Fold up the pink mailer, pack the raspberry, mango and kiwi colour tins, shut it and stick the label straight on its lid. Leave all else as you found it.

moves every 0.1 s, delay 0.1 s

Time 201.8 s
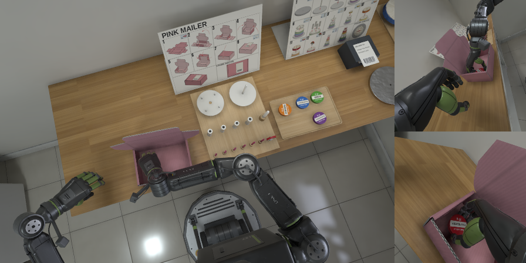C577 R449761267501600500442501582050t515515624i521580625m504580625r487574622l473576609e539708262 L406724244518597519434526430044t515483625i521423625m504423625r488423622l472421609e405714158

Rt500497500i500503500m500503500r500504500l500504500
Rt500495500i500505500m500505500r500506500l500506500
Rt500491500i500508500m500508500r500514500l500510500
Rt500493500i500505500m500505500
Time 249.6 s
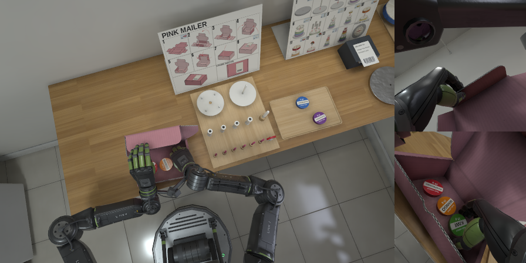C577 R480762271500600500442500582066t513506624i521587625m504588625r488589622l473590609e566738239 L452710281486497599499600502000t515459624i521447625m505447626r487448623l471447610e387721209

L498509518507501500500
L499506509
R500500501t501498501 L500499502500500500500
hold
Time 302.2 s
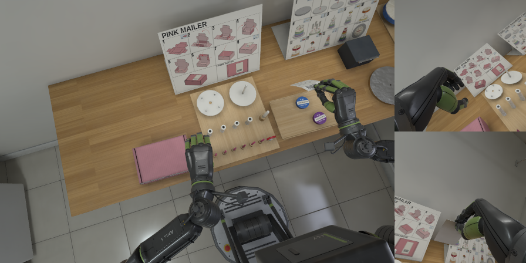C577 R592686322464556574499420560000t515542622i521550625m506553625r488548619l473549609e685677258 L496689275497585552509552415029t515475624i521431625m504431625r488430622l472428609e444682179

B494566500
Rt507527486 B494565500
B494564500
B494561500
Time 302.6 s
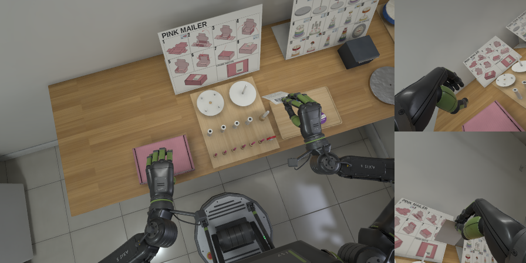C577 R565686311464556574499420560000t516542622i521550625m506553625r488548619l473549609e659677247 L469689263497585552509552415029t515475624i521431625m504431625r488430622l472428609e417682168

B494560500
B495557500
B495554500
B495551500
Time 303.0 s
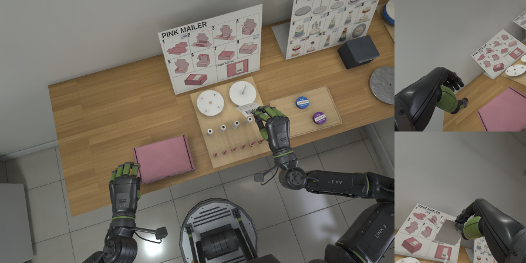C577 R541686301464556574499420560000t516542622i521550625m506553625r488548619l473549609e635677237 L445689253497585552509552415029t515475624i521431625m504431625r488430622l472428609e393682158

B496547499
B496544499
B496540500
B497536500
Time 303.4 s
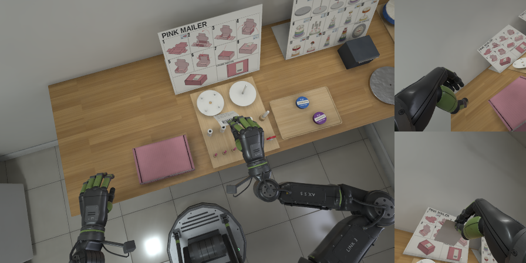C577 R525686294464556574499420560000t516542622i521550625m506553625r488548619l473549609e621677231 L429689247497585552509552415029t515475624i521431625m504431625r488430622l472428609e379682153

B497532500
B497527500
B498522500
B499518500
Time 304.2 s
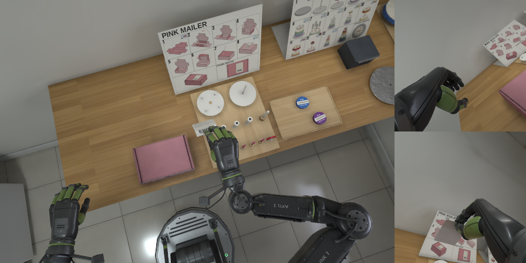C577 R508686287464556574499420560000t516542622i521550625m506553625r488548619l473549609e602677223 L412689240497585552509552415029t515475624i521431625m504431625r488430622l472428609e360682145

hold
hold
Rt508527486m502491495
hold
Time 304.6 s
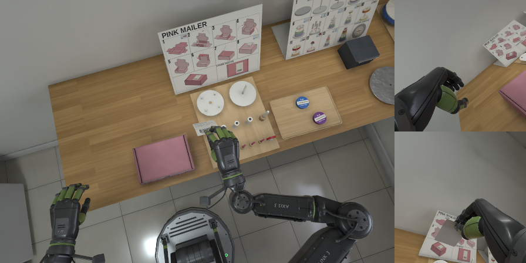C577 R508686287464556574499420560000t515541623i521550625m503552624r488548619l473549609e602677223 L413689240497585552509552415029t515475624i521431625m504431625r488430622l472428609e360682145

hold
hold
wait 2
Lt512495501i500490501m500496501
Lt538478494i502469498m500476504r499489502l499497500
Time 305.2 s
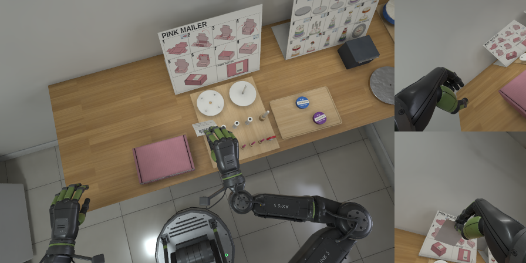C577 R508686287464556574499420560000t516541623i521550625m505552624r488548619l473549609e602677223 L412689240497585552509552415029t515475624i521431625m504431625r488430622l472428609e360682145

Lt549458479i504445486m500444497r498466500l495484498
Lt537444463i504445476m501431481r496440486l491467490
Ri497474485 Lt503442456i503461475m501450478r496444477l491462483
Lt489462470m501473481r498467481l494472483
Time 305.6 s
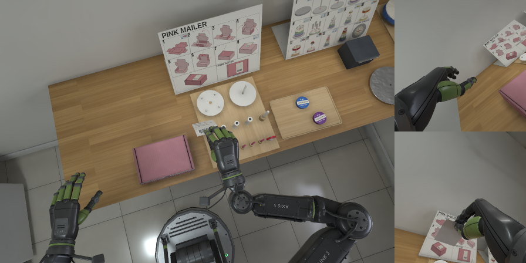C577 R508686287464556574499420560000t516541623i521550625m505552624r488548619l473549609e602677223 L412689240497585552509552415043t572425596i525369609m504365617r484380616l465402604e360682145

Rt507526486i497475485 Lt490484487i501492492m500489489r499488490l498487490
Rt507525486i497476485 Lt492495498m500495494r500494494l499492493
R498500498t507526486i497475486 L500500499500501500500r500495495l499494494
R484510493500501500500i497476486 L501509503499507501500m500499499
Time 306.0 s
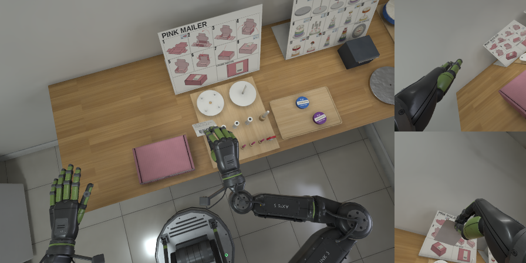C577 R508686287464556574499420560000t516541622i521549625m505552624r488548619l473549609e601677223 L413689240497585552508552415031t558398575i527356597m504347602r483357599l461379588e360682144

R467523487500503500500i497475486 L502519508498514501500
R457529485500504500500e454522537 L501524511498518501500t500499499
R455529485500504500500e448523534 L500525512498519501500
R457529484500503500500e446524527 L501524511499519501500t501500499
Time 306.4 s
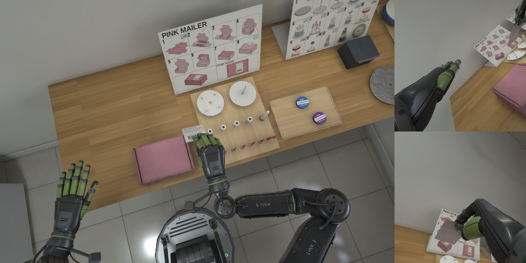C577 R496695283466556576501420560000t516541622i521549625m505552624r488548619l473549609e589683234 L413697243504587549492549413030t555396575i527356597m504347602r483355597l460377585e360683141

R458529483500503500500e445525521 L503524510499519501500t497499500
R459528483500504500500e443527515 L503523510498519502500t498499500
R460528484500504500500e445526509 L502523512498518502500t501500500
R465529485500503500500e453526502 L502524513499518502500t501500500
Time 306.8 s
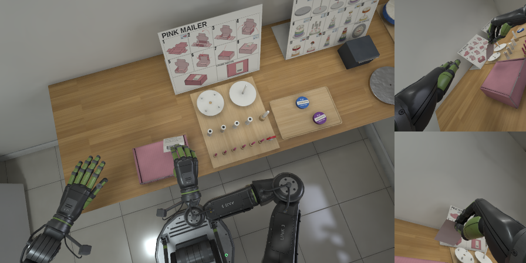C577 R475709275471556578505420560000t516541622i521549625m505552624r488548619l473549609e558697244 L414709249517589542463545419029t554396575i527356597m504347602r483355597l460377585e360684144

R473529487500502500500e464522498 L503524513499518502500t502501500
R487529489e480518495 L504523512498518502500t499500500
R498528489e492516494 L505524512498519502500t498499500
R504527489 L505524512498519502500t501500500
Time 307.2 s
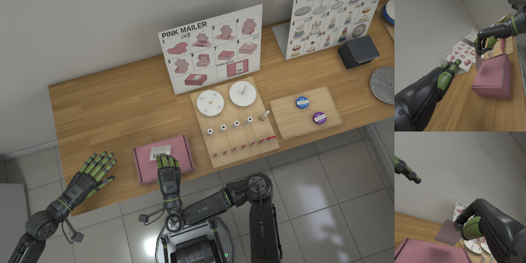C577 R465721270473556578506420559000t516541622i521549625m505552624r488548619l473549609e548704243 L415719254525591535444542429030t556396575i527356597m504347602r483355597l460377585e362688151

R504525489e501520491 L504524512498519502500t501500500
R504522489e503523487 L503523512498519502500
R504521490e504524485 L504524512498519502500
R504521491e505523485 L504524513498519503500t499500500
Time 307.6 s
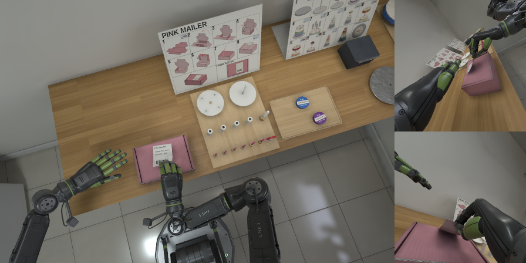C577 R466734265473556578506420559000t516541622i521549625m505552624r488548619l473549609e549715237 L417732259532592521422539450030t556396575i527356597m504347602r483355597l460377585e370698168

R504520492 L504523512498518503500t501500500
R503512495 L503514507499511502500t500500499
Rt507526488i497474485m499490494 Lt500499500
hold
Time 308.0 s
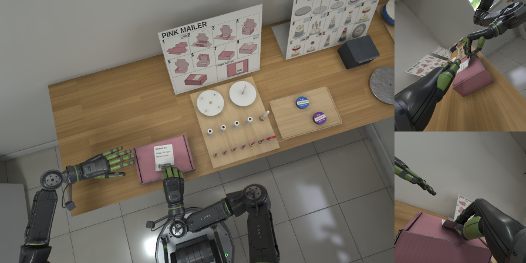C577 R467740262472556578506420559000t516541622i521549625m505552624r488550620l473549609e550720234 L418740263534593513413536467030t556396574i527356597m504347602r483355597l460377585e376701178

Rm500491495r501497499
R502501500t508528487m502494497 L501499500500500500500t499500500
L502499500t498499501
R502500500499499500500 Lt499499500
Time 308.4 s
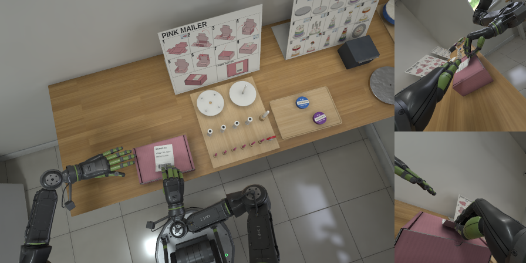C577 R467740262472556578506420559000t516540623i521549625m503551624r488550620l473549609e550720234 L418740263534593513413536467030t558397574i527356597m504347602r483355597l460377585e376701178

R502500501499497500500t507527486m500492495r500496498
R503500502500495500500 Lt501500500
R503500502500494500500
R503500503500493500500m501494497
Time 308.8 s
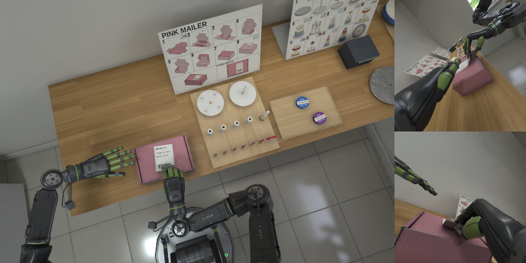C577 R467741262468556577502420560000t516540623i521549625m503551624r488549620l473549609e554718234 L418740263534593513413536467030t557396574i527356597m504347602r483355597l460377585e377701178

R503500503500493500500
R503500502500495500500 Lt498500500
hold
R501499499
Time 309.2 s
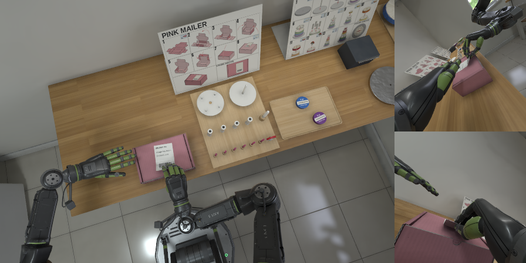C577 R468741263462556574497420560000t516540623i521549625m503551623r488549619l473549609e558716235 L418740263534593513413536467030t556396574i527356597m504347602r483355597l460377585e376701178

hold
hold
R501499500500496501500 Lt500499500
R501499500500492501500
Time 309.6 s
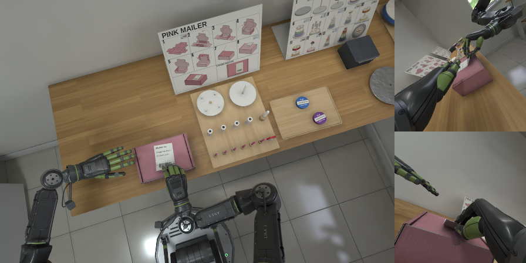C577 R468741263462556573497420560000t516540623i521549625m503551623r488549619l473549609e559715235 L418740263534593513413536467030t555396574i527356597m504347602r483355597l460377585e376701178

R502499500500491501500t506527487m501496498r501497499
R502499499500492500500
R501499499500495500500 Lt501501500
hold
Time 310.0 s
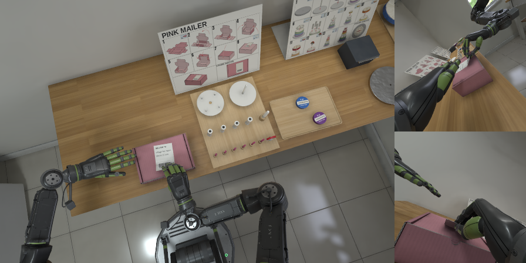C577 R468741263454556568490420559000t516540623i521549625m504550623r489547619l473549609e563713235 L418740263534593513413536467029t555396574i527356597m504347602r483355597l460377585e376701178

Lt500500501
hold
R501499499500499500500
R501499499500496500500e503493503
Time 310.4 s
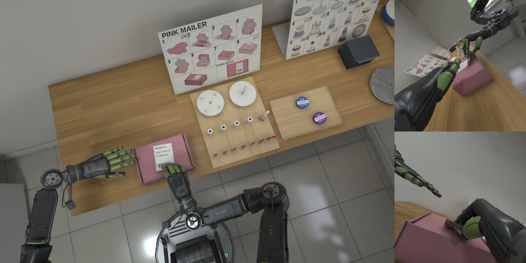C577 R468741263453556568490420559000t516540623i521549625m504550623r489547619l473549609e564712235 L418740263534593513413536467030t556396575i527356597m504347602r483355597l460377585e376701178

R501499499500494501500
R501499500500493501500
R502499499500493500500
hold
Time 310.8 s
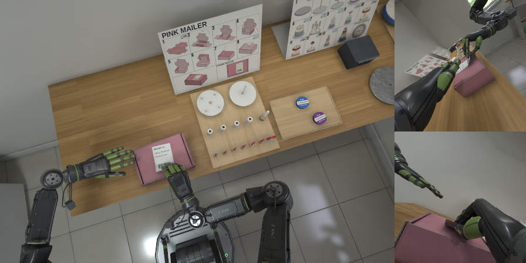C577 R468741263448556565486420558000t516540623i521549625m504550623r489547619l473549609e566710236 L418740263534593513413536467030t555396575i527356597m504347602r483355597l460377585e376701178

R501499499500498500500t505527486i497473484m501497499r500498499
hold
hold
L509516492500496500500
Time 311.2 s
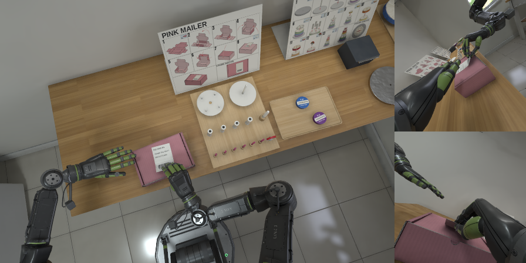C577 R468741263446556562483420557000t516540623i521549625m504550623r489547619l473549609e568709236 L418740263534593513413536467030t555396575i527356597m504347602r483355597l460377585e376701178

L517532485500492500500
L516534484500492500500
L512528489501494500500
L507522494
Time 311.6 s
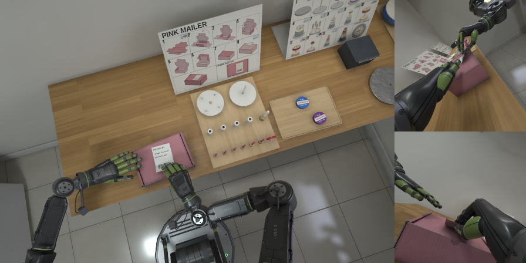C577 R468741263446556562483420557000t516540623i521549625m504550624r489547619l473549609e568709236 L424752259532593516416536458030t555396575i527356597m504347602r483355597l460377585e375708170

L504518498500499500500
L502516499e505505503
Rt504527487m500497499 L502513499e504503503
L501509499
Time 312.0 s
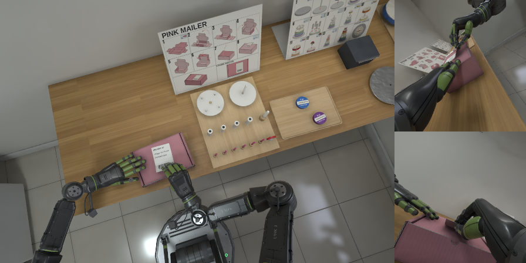C577 R468741263446556562483420557000t516540623i521549625m504550624r489547619l473549609e568708236 L425759258532593517417536457030t555396575i527356596m504345600r483354596l460377585e377710170

Li500502502m500502503r499502503
Li500503503r499503504l500501501
Li500503504m500503504r499504505
R500499500500501500500 Lm500504505
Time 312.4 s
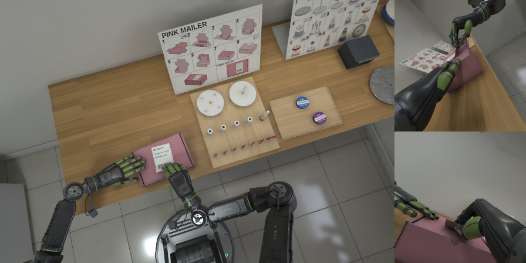C577 R468741263446556562483420557000t516540623i521549625m504550624r489547619l473549609e568708236 L425761258534592518418538458032t555396575i527355594m505344598r483352595l460376584e377711170

R500499500500505500500 Li500504504m500505506r499504505
R499500499500510500500 Li500503504r499505505
R499500499500513500500m500498499r500497498 Li500504504m500505506l500501502
R499500499499513500500 Lm500505506
